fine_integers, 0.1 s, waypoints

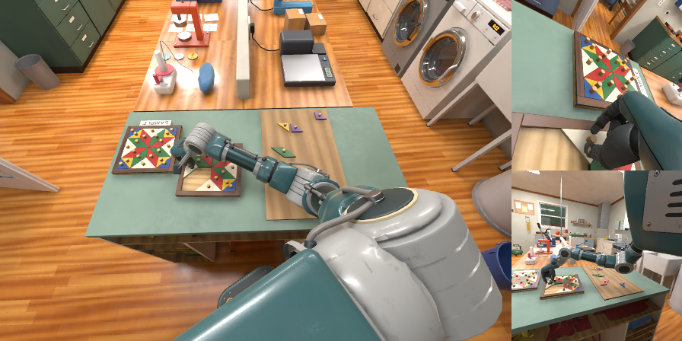R 580 -33 37, 1 0 -100, 86 51 1, 5, tips 15 32 125, 16 60 126, 7 44 69, -9 41 61, -21 40 55. Base. Head -32 60. Camera 110 -38 694, 42 -26 -87, -52 -85 0
58022,-3334,3710,15426,27241,49,493,1509,3198,12485,1611,5995,12577,652,4389,6857,-948,4057,6124,-2118,4005,5514,0,0,0,-5508,10521

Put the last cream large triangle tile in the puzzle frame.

58030,-3310,4854,15294,27293,48,1275,1509,2701,12485,1512,6595,12574,652,4339,7107,-948,4057,6324,-2118,4005,5714,14,7,5,-5475,10504
